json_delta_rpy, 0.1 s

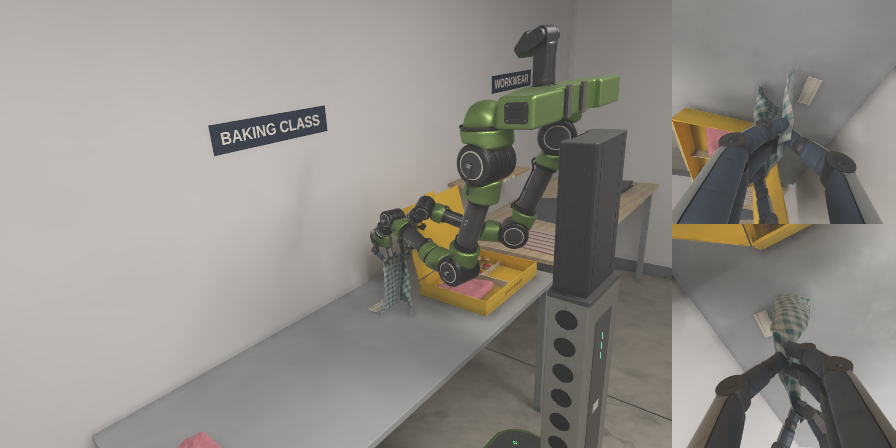R 602 -5 284, 16 16 -97, -97 23 -12, 0, tips 0 -3 146, 12 7 148, -12 4 147. L 611 97 281, 11 -28 -95, 97 25 3, 0, tips 0 5 145, 12 -3 147, -12 -4 147. Base. Camera -569 1332 1040, 73 -61 -32, -66 -74 -10

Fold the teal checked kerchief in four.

{"right": {"position": {"x": -6.5, "y": 0.3, "z": -5.2}}, "left": {"position": {"x": -5.6, "y": 0.7, "z": -4.4}}}
